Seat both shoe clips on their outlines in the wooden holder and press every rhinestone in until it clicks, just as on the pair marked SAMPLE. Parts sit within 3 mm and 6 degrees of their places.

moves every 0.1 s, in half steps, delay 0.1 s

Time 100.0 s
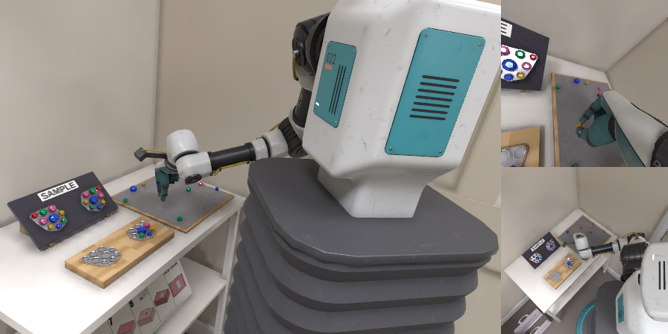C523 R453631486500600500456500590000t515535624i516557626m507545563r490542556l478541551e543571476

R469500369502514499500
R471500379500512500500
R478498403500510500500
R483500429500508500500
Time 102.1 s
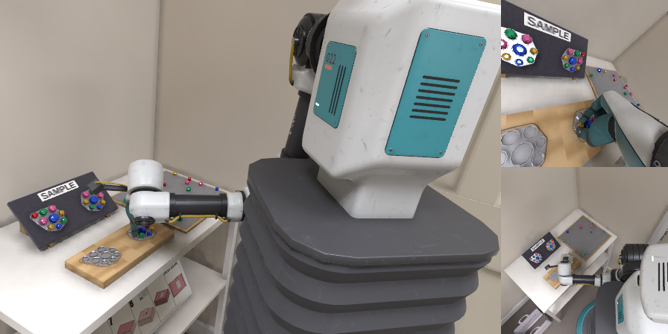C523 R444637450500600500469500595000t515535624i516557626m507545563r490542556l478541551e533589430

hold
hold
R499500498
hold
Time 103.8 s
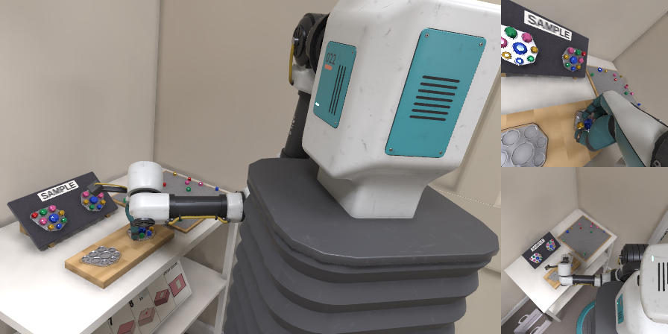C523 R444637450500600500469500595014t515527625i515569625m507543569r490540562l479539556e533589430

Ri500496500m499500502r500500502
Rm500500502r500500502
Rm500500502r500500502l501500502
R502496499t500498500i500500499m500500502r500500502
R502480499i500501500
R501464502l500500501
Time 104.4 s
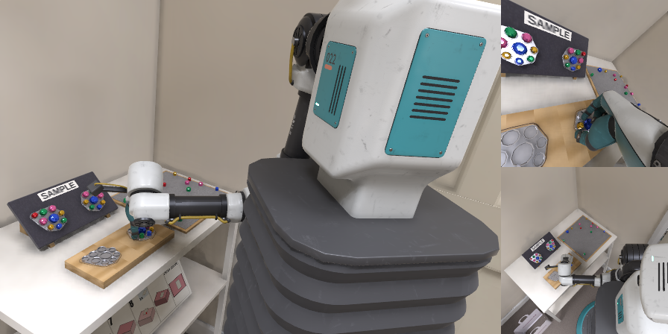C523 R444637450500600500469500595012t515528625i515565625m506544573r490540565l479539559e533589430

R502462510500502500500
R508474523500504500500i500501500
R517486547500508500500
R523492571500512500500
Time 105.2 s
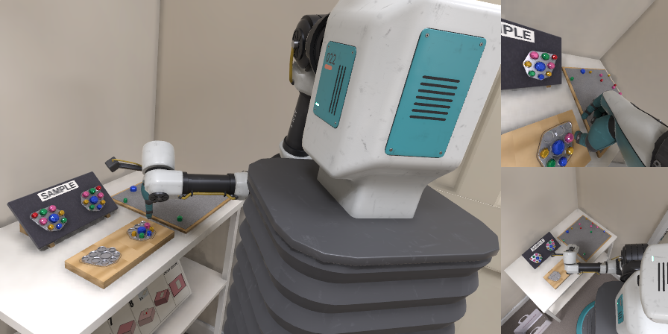C523 R451631470500600500480500598014t515526625i515567625m506544574r490540566l479539560e537585452

R544496630500522500500
R541496629500522500500
R540496627500522500500
R539496625502520499500
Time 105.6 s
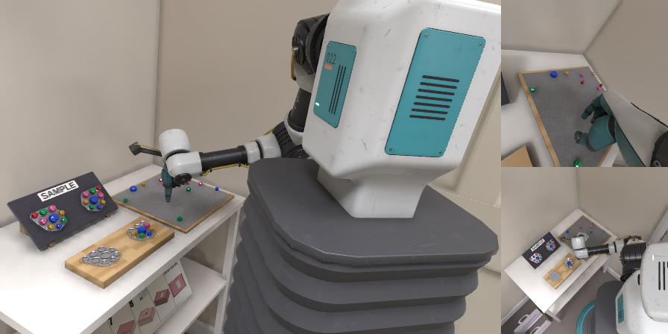C523 R459631496500600500495500600014t515526625i515567625m506544574r490540566l479539560e540569479

R538500617502520499500
R534506603500518500500
R525512579500514500500
R519516555500508500500
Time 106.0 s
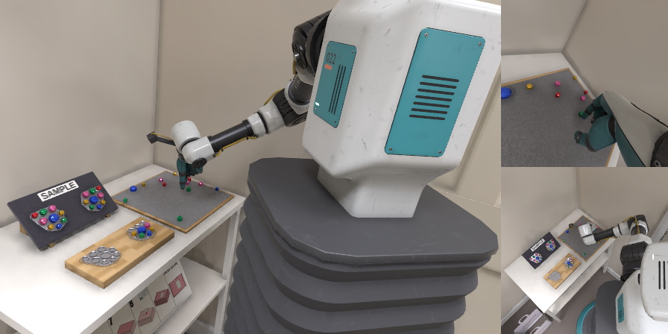C523 R466632520500600500508500600014t515526625i515567625m506544574r490540566l479539560e539550496

R510518531502504499500
R506516517502502499500
hold
R502502499
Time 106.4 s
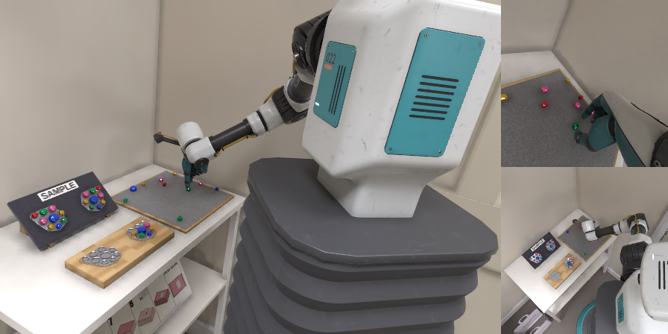C523 R469636529500600500512500599014t515526625i515567625m506544574r490540566l479539560e538550495

hold
hold
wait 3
R498494496
hold
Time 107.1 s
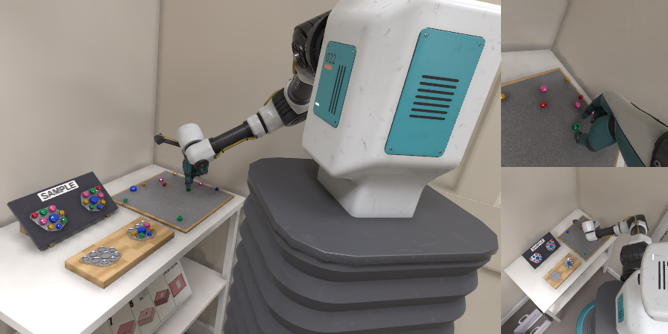C523 R469637529500600500513500599014t515526625i515567625m506544574r490540566l479539560e539551495

hold
hold
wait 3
R499508498
R499518498
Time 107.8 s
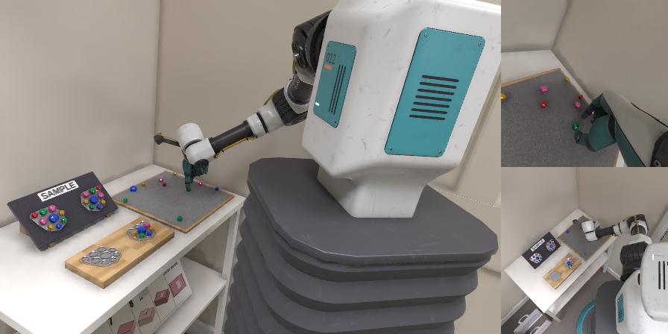C523 R469637529500600500513500599014t515526625i515567625m506544574r490540566l479539560e538551495

R500520496
R500514496
R501508497
hold
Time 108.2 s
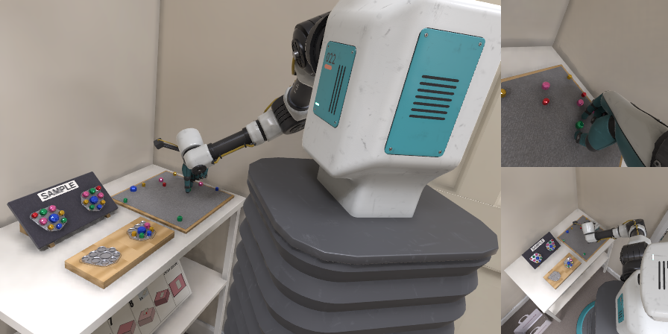C523 R469641528500600500513500599014t515526625i515567625m506544574r490540566l479539560e539556491

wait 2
Rt500507500i500496500
hold
Ri500495500
Rt500506500i500495500
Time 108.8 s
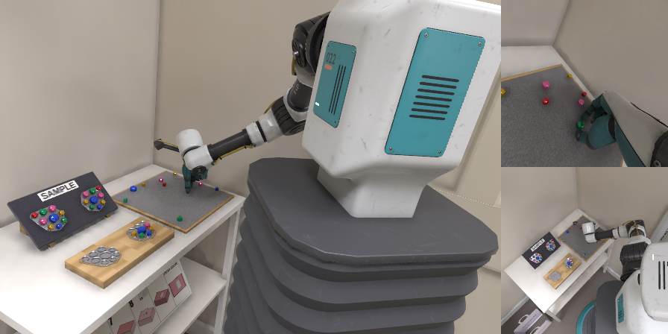C523 R469641529500600500513500599008t515531625i515565625m506544574r490540566l479539560e539557491

Rt500505500i500495500
Rt500502500i500499500
R499496498t501505498i501495498l500500499
Rt501509497i501491497m500500497r500500497l500501498
Rt501512495i502488496l501500497
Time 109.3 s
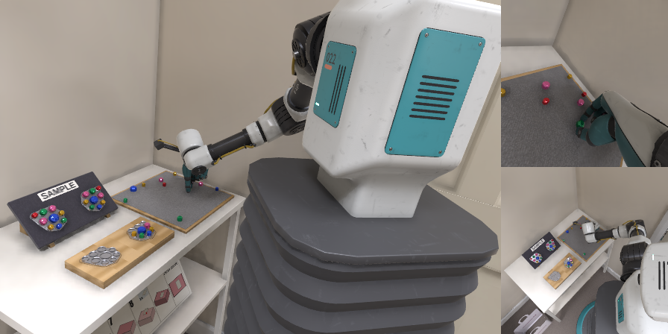C523 R469641529500600500513500599003t515534625i516561625m506544574r490540566l479539559e539556491

Rt501512496m500500497r500500497l501501497
Rm500500497r500500497
Rm500500497r500500497l500500498
Rm500500497r500500497l500500498
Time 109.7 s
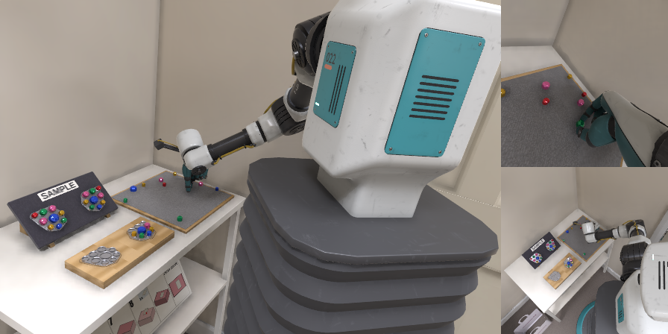C523 R469641529500600500513500599002t515535624i516561625m506544570r490540562l479540556e539556491

hold
Rm500500497r500501497l500501498
hold
R499488498
R498478496m500500497r500501498l500501498
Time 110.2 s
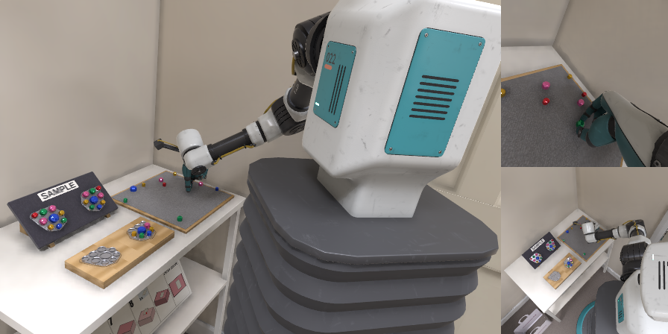C523 R469641529500600500513500599002t515535624i516561625m506544566r490541558l479540553e539556491

R496470486500502500500
R491468476
R482466451500504500500m500501499r499502499
R472468429499504498500
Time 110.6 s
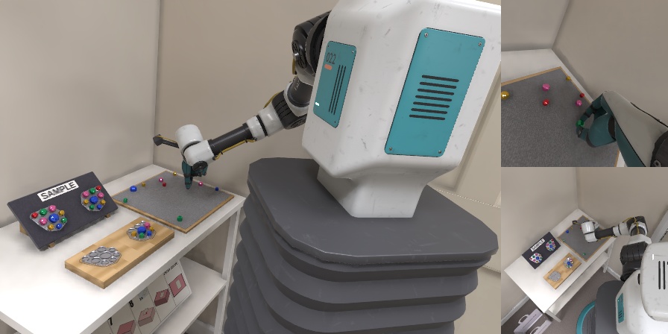C523 R468637526500600500513500599002t515535624i516561625m507544563r490542556l478541551e539552494

R461472401499506498500
R455478382500508500500
R451486368500510500500
R449494363500510500500
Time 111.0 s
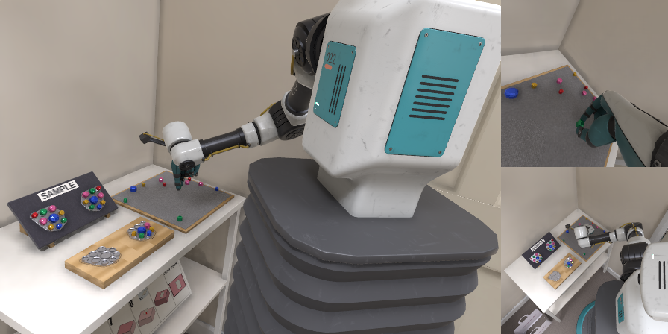C523 R462631509500600500518500598003t515535624i516561625m507545563r490543556l478541551e536562486

R447498359499510498500
R449500363499508498500
R450498371500508500500
R457498386500508500500
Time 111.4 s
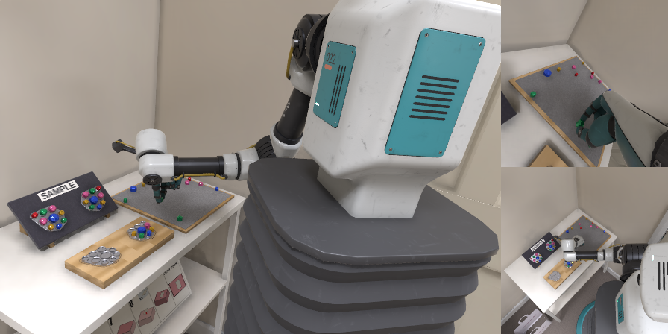C523 R452631482500600500524500597003t515535624i516561625m507545563r490543556l478541551e527581459

R467498409500506500500
R476500432500504500500
R485508456
R492514473500502500500
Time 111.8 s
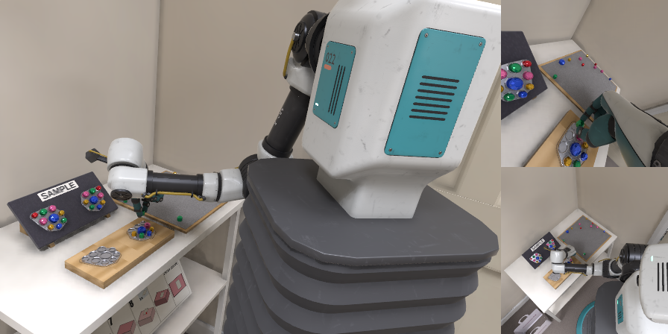C523 R445631463500600500528500596003t515535624i516561625m507545563r490543556l478541551e518586439

R497522488
R500524496
R502514499
R502504499
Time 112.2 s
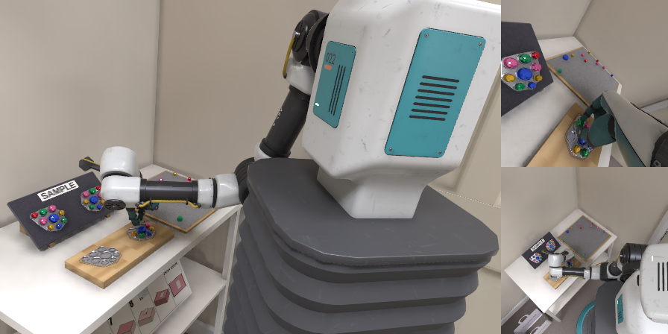C523 R444635460501600500529500596003t515535624i516561625m507545563r490543556l478541551e517586435

hold
hold
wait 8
R502500499
R504502498
